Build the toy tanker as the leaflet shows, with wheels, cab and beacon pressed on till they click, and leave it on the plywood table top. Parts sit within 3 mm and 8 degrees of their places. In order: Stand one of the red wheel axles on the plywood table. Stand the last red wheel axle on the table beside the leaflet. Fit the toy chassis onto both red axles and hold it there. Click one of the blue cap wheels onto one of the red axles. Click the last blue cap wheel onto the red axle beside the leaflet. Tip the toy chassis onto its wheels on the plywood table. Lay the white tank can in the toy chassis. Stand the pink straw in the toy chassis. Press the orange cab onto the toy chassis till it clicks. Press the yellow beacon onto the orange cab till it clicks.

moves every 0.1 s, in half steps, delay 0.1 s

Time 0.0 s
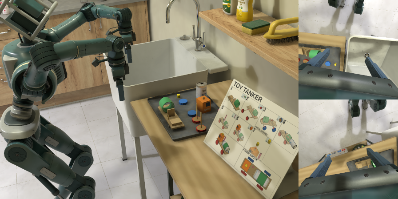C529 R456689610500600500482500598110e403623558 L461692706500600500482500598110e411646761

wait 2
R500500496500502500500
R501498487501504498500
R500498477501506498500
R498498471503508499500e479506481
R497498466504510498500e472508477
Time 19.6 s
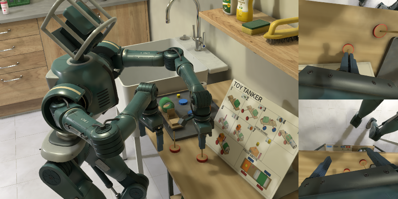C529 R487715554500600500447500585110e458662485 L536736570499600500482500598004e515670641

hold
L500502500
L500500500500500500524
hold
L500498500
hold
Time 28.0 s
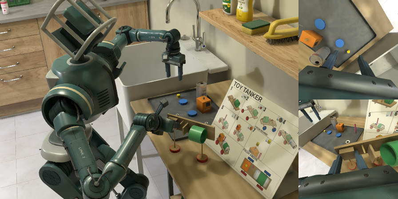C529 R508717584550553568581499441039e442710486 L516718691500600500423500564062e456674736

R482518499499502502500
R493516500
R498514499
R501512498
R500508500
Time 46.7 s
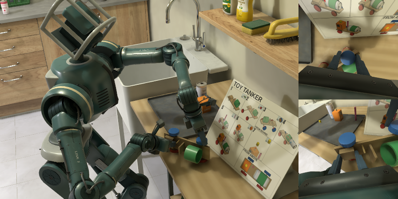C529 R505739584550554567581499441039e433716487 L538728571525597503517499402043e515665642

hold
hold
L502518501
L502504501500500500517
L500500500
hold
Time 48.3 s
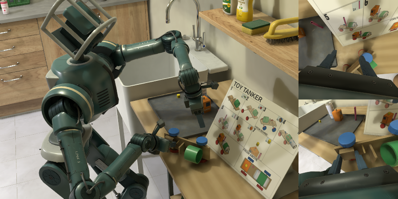C529 R505739583550554568581500441039e433716487 L539715591523596514490516402070e515655657

R510456494474482478500 L512492620536554521500
R518460489462474466500 L512492620535556523500
R527468485453468461500 L513492618536556525500
R532478481453464461500 L514494616536556530500e484488556
R534488478452462463500 L514494616535556532500e478472550
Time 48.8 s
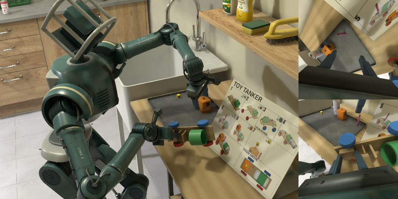C529 R510728581550562560586463465039e443707485 L543713626516592536437537432070e512653679

R533494480452462463500 L513492618534554533500e477476552
R532494481451462465500 L511494617531550534500e479492553
R533496480451462465500 L513498618529548538500e478500554
R531498479452460468500 L514500616527544537500e476502553
R530498480451458469500 L513502614524540535500e475504551
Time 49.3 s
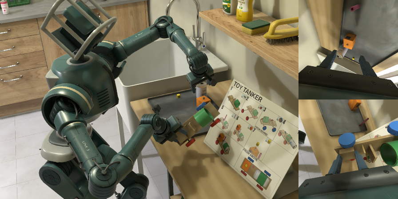C529 R518727575551570549573434519039e452697485 L546712658509583555405524480070e506650693

R530498480451456472500 L512512611521534531500
R532498481451456472500 L512522604519528527500
R533500480450454474500 L508532574512520519500
R533500480452454475500 L505536544507512511500
R532500477453454477500 L502524520503506506500
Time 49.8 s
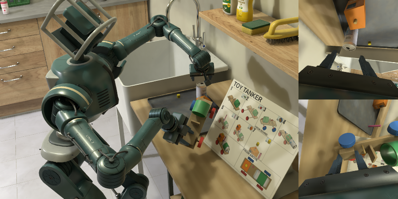C529 R526726570551578536537442572039e459689487 L548717683506575566400501507070e501654703

R533502480452452479500
R534506478451450481500 L500500500
R534512478452452484500
R533522480452452484500
R526534483457454487500
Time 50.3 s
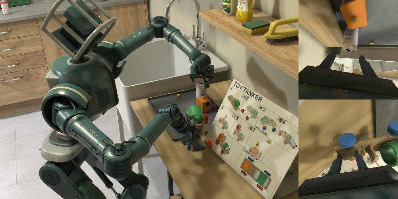C529 R535728565551583523491478597039e465682491 L549719684505574567400499509070e501654703

R515542490468466491500
R505540496484482495500
R498526499494492499500
hold
hold
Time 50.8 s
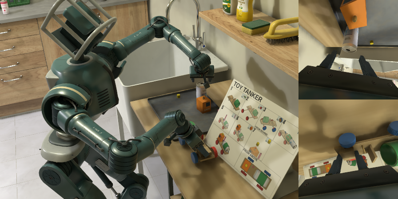C529 R538737563551585517469499595039e467684492 L549719684505575566400499509070e501654703

R500500500
hold
R500502500500500500500
R499504502
R499506502499500502500
R500508500
R500508500
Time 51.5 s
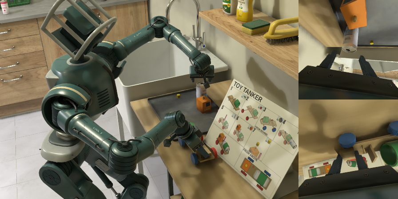C529 R538738563550585516469500595039e467684493 L549719684505575566400499509070e501654703

R500508500
R500508500
R500508500
R500508500
R500500500
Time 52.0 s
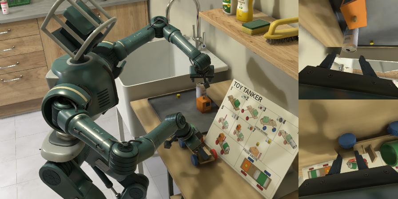C529 R538740563550585516469500595039e467685493 L549719684505575566400500509070e501654703

hold
hold
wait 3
R501500503
R503500502
R505500503
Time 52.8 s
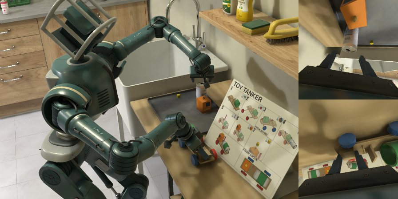C529 R538740563550585516469500595039e467685493 L549719684505575566400499509070e501654703

R505500503
R503500502
hold
hold
L500516504
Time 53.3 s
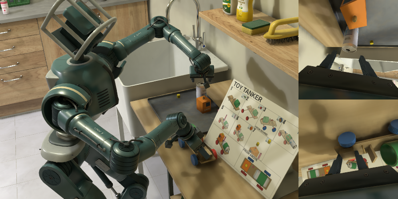C529 R539740563550585516469500595039e468685494 L549719684505575566400499509070e501654703

L499534509
L502540513
L502536513
L500522507
hold
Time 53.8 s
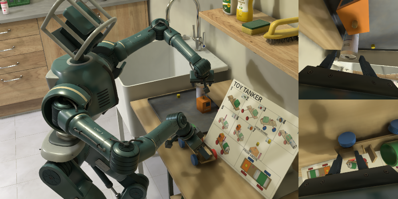C529 R539740563550585516469500595039e468685494 L549727687505574567400499509070e502658703

L500500500
L500500500501500498478
hold
L500500500500500500500
hold
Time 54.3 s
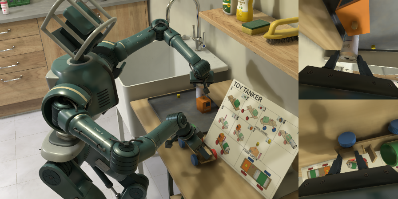C529 R539740563550585516469500595039e468685494 L549727687506574567400500509051e502658704

hold
hold
L498478499
L494456499
L469450489498500499500
L443458479494500499500
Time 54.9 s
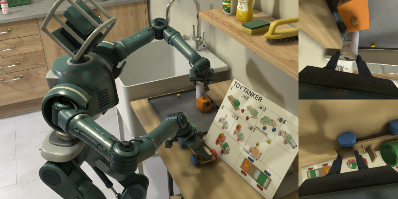C529 R539740563550585516469500595039e468685494 L548721687506574566400500509051e500655706

L420482470486500496500
L410506464475498495500
L408516459458494492500
L416514454442492488500
L426510448434490487500
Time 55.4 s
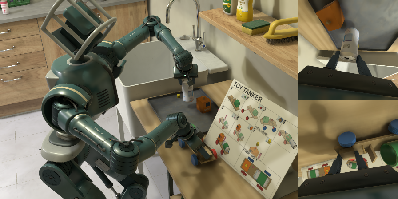C529 R539740563550585517469500595039e468685494 L529719678509585551400506507051e491656716

L437506441431488488500
L452508431432488491500
L467510421432488493500
L483516414431488495500
L495520409430488497500
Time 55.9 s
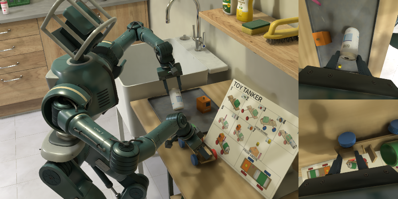C529 R539740563550585516469500595039e468685494 L513722659517598489402516488051e468669732

L504524405429488498500
L512526403431488499500
L518530404435490501500
L522532409443492502500
L520528426462494501500
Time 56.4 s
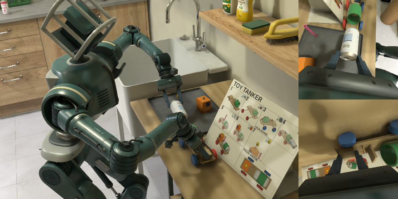C529 R539740563550585516469500595039e468685494 L515728637521578442404506472051e466672733

L515522446481498501500
L509514473
L503506490e512494491
Le502496497
hold
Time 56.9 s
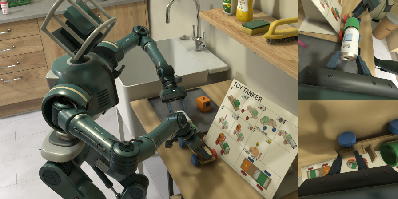C529 R539740563550585516469500595039e468685494 L518733625522567429405500470051e476672729

hold
L501508498500498500500
L502516497502496501500
L503516490502496501500
L505510484503496499500
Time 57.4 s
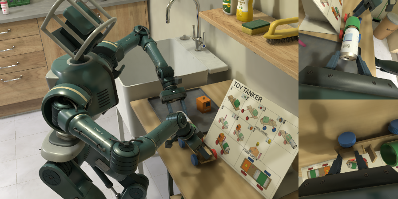C529 R539740563550585516469500595039e468685494 L518735625523568430405500468051e478672727

L507506476
L509502468500500500500
L514500464e541496473
L513500461e542496471
L514500460e541498468
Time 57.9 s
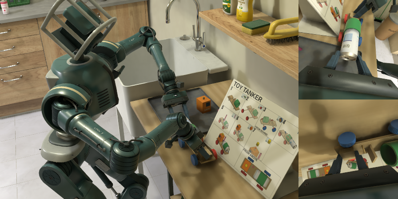C529 R539740563550585516469500595039e468685494 L521736618524568431406500467051e485672723

L514500460e539504469
L514500460e536502470
L513500461
L514498464
L511498469
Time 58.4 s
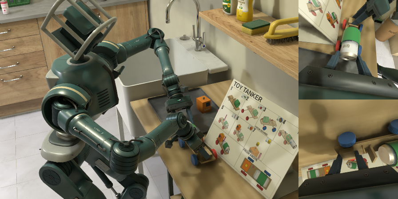C529 R539740563550585516469500595039e468685494 L525736606524568431406500467051e497673712

L506500482
hold
L500500500
hold
hold
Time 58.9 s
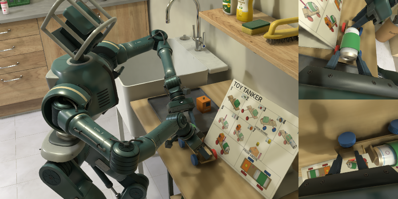C529 R539740563550585516469500595039e468685494 L526736603524568431406500467051e498673710

hold
R500500500500500500515 L502500501500500500518
hold
hold
hold
R500496500 L499498502
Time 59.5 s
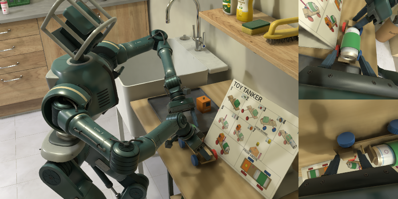C529 R539740563550585516469500595054e468685494 L526736603524568431406500467069e498673710

R492476498 L494484515
R483452493 L492466530501502498462
R472428484 L495448548511508493500
R463418472 L505440559523518488500
R454434448 L530450556537530484500
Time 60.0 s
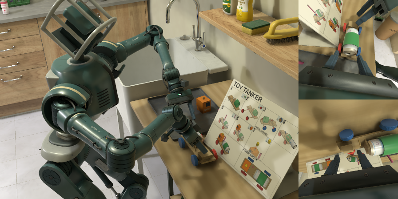C529 R534728561550585517469500595054e465680491 L525728611524571434405505471052e493668715

R447458423 L554468550545540482500
R446480406 L567480541549548482500
R447490405 L566486533548550484500
R447490405 L566488529546554488500
R451490409 L566490529544554491500e541466436
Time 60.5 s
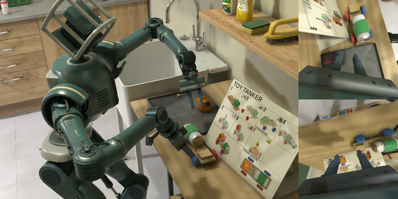C529 R519719537550585517469500595054e438675475 L541720623513591462405523521031e498657708

R459488428 L568494530544556495500e542472432
R470488448500502500500 L570498531543556497500
R485494473 L573512530538556501500
R496500491 L570526531535552504500
L548540521525538505500
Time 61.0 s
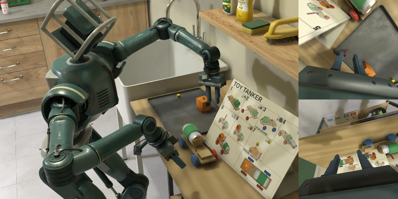C529 R512717525550585516469500595054e424674471 L560721631502600493429506570031e509654689

L520544509515520502500
L504530505507508500500
hold
hold
hold
L500512500
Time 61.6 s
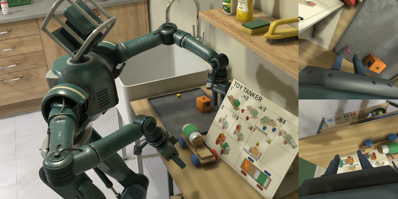C529 R512717525550585516470500595054e424674471 L562727633500600500436500577031e511657685

L502526501
L502536501
L501538498498500499500
L500534500
L500530500
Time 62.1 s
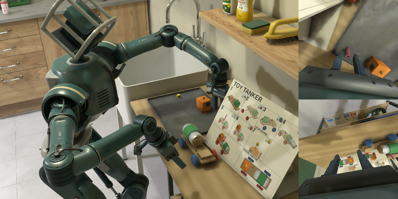C529 R512717525550585516470500595054e424674471 L562735632501600500436501577031e512661685

L500516500
hold
hold
L500500500500500500479
hold
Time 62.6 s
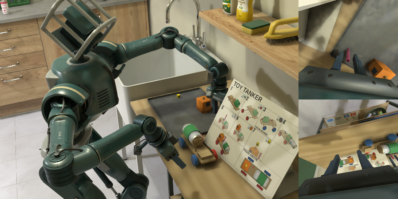C529 R512717525550585516470500595054e424674471 L562738633501600500436501576028e512662685

hold
hold
hold
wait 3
L500476500
L500448500e494470503
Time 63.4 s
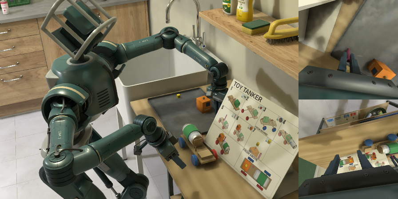C529 R512717525550585516470500595054e424674471 L562738633501600500436501576010e512662685

L497418494499498497500e487452506
L489402487498498492500
L475404467496498484500
L462418450492496477500
L449442429491494476500
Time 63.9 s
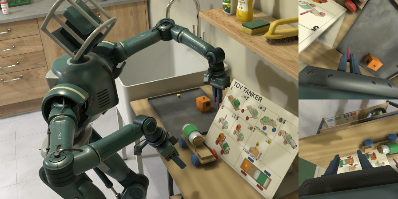C529 R512717525550585516470500595054e424674471 L559715628509600497435508575010e508648688

L441464418492494477500
L436482410495494485500
L437494406497492494500e509472440
L440502403499492506500e514480420
L444506401503494515500
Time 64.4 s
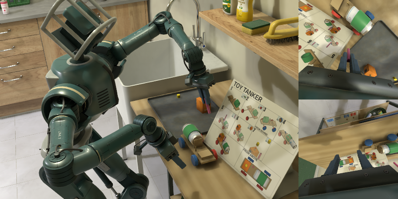C529 R512717525550585516470500595054e424674471 L543708605523597493432521570010e508641676

L450510399505494524500
L453514397507494527500
L462528402506494526500
L472542412504496521500
L486552444503498511500
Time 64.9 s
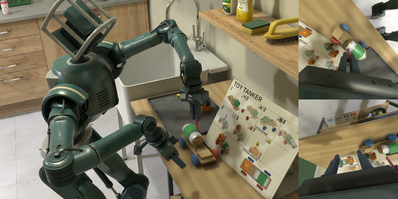C529 R512717525550585516470500595054e424674471 L531713578502600499426502567010e512647648

L494550474
L500532496
hold
hold
hold
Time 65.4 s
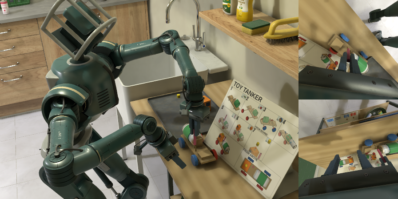C529 R512717525550585516470500595054e424674471 L530721573500600500425500567010e512651644

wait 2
L502502501
L504506500498500499500
L506510501
L503512502
L502512501
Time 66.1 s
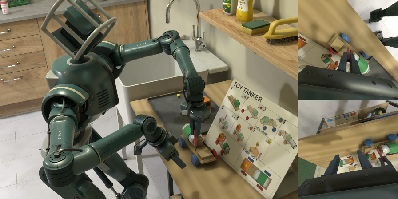C529 R512717525550585516470500595054e424674471 L531723573500600499425501567010e513652645

L500512500
L500512500e499498497
L500510500
L498510499
L498512499
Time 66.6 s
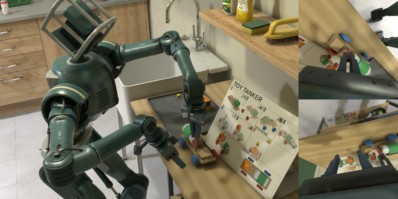C529 R512717525550585516470500595054e424674471 L531726573500600499425501567010e513653644

L500510500
L500510500
L500512500
L500512500
L500510500
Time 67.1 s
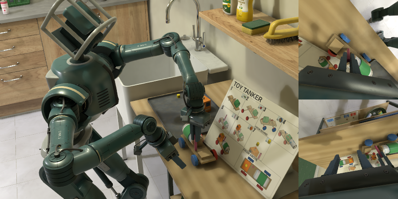C529 R512717525550585516470500595054e424674471 L531729573500600499425501567010e513654644

L500510500
hold
L500500500
hold
hold
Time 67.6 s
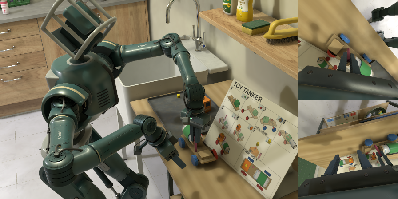C529 R512717525550585516470500595054e424674471 L531730573500600499425501567010e513655644

hold
hold
hold
L500500500500500500518
hold
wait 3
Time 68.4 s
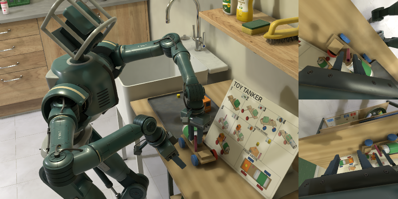C529 R512717525550585516470500595054e424674471 L531730573500600499425501567028e513655644

L500486500
L500462500500500500540
L501440510500492500540
L506426526500478500540
L511434553500460500533
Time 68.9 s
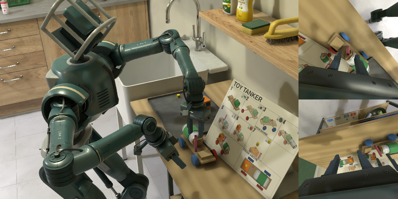C529 R512717525550585516470500595054e424674471 L531721575500600499423501564043e513651645

L516458581501444503500
L518484593501434503500
L519494592502428501500e490476577
L516498585502428501500e486476568
L514500580500428500500
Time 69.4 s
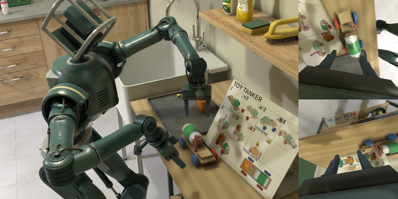C529 R512717525550585516470500595054e424674471 L535713598500600499400500506072e510642667

L513504577500428500500
L515504573502428501500
L514504572502428501500
L514504572502428501500
L514504572502430501500e477490547
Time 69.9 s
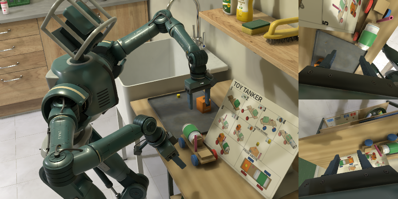C529 R512717525550585516470500595054e424674471 L539714616500600499414499449072e507640680

L515504571500430500500e480502551
L513504570500428500500e484516556
L514506572502428501500e485528558
L514506575502428501500e481526556
L515508578502428501500e479532557
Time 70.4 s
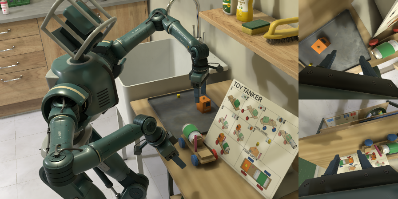C529 R512717525550585516470500595054e424674471 L543715637500600499469499405072e501644698

L515510582502428501500e475530555
L517514586500430500500e472530553
L519524587501432498500e473538551
L517538586503436499500
L512546567502452501500
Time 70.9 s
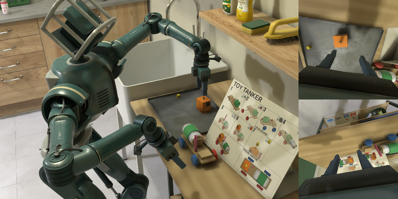C529 R512717525550585516470500595054e424674471 L547721660500600500532500405072e494653711

L506548534500472500500
L501536510500488500500
L500516500
hold
L500500500
